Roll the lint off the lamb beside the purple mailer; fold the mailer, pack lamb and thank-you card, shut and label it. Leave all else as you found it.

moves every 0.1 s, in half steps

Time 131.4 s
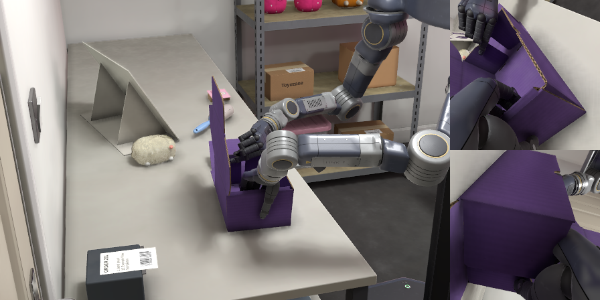C525 R502682624411536472523482404000t515540624i517551624m507545563r490543556l478542551e593679717 L518691569483598498514500401025t515469622i521429625m504430624r487431622l473430609e603643535

L504508480518498502500t501491498i500508498m500506499l500502500
L504506480523498501500t502491498i500510498m500508499r501504499l500503500
L504504482520500502500m500509498
L502502486518500504500t502493498i500511497m500510497l500502500
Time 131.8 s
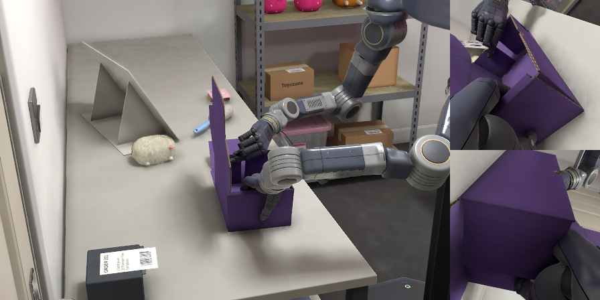C525 R502682624411536472523482404000t515540624i517551624m507545563r490543556l478542551e594679717 L519691567481597512514515402017t515463621i521431625m504431625r488431622l472432609e604646536

L502502488514498502500t502492498i500513497m501511497r500506498l500501500
L501500490508498501500t502491498
Lt502490498i499513497l500502500
Lt502489497i499513496m500511496
